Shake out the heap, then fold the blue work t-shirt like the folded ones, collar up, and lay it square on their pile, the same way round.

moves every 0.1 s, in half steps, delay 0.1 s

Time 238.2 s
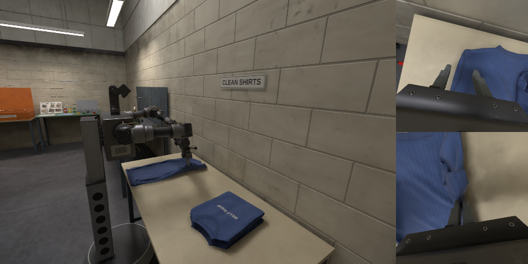C514 R478666610513599507549500413006e476574550 L461657681539590521549500413051e388560689

R508510489
R514520479e508508482
R519528472e510510481
R519530476
R517532477
R514534479 L500500500
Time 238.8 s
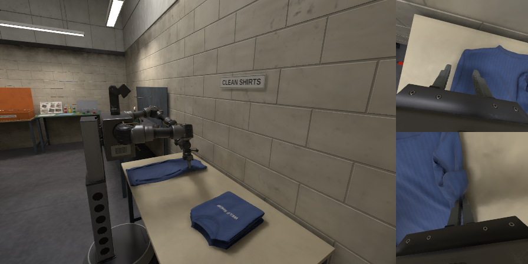C514 R482671605513599507549500413006e478577546 L461656681539590521549500413051e388560689

R512534480
R511534483
R506522490
R503510496500500500510
hold
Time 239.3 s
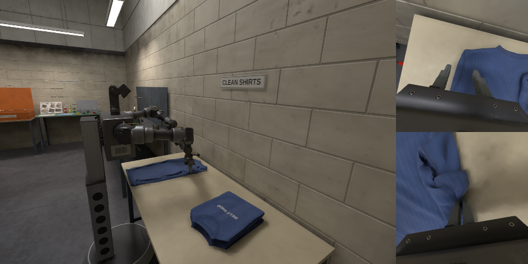C514 R484678602513599507549500413006e478581543 L461657681539590521549500413051e388560689

hold
hold
R500500500500500500516
R500498500
R498494501500500500506
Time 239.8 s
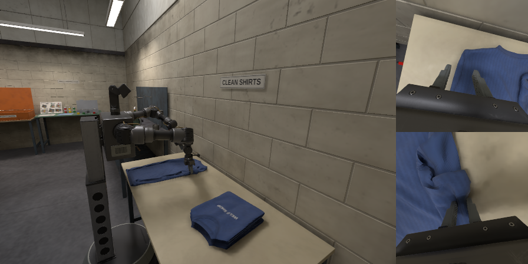C514 R485678602513599507549500413032e478581543 L461657681539590521549500413051e388560689

R497478504
R496464505500500500503
R496456509
R492458514500500500503
R486462521
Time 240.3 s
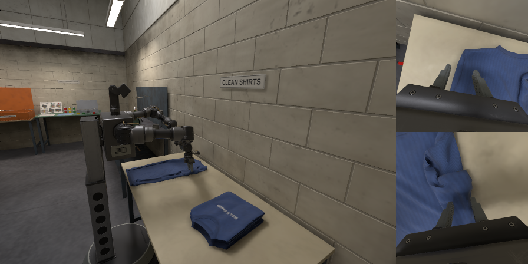C514 R484672603513599507549500413042e478576544 L461657681539590521549500413051e388560689

R483468527
R483472532
R482476530
R486486521
hold
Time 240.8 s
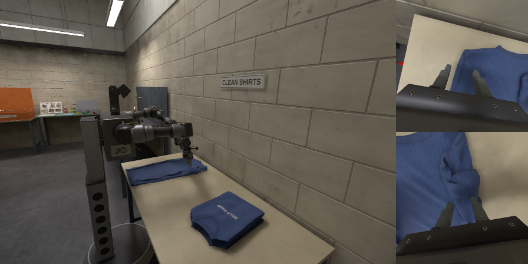C514 R480665610513599507549500413042e476573550 L461657681539590521549500413051e388560689

hold
hold
hold
R500498500
hold
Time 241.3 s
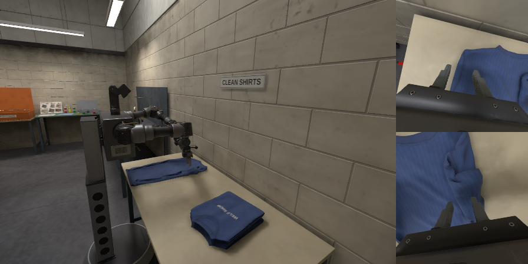C514 R480664610513599507549500413042e476573550 L461657681539590521549500413051e388560689

R501498502
hold
hold
hold
R486488499499484503500 L500502500
R474476498500470504500 L503504501502500499497
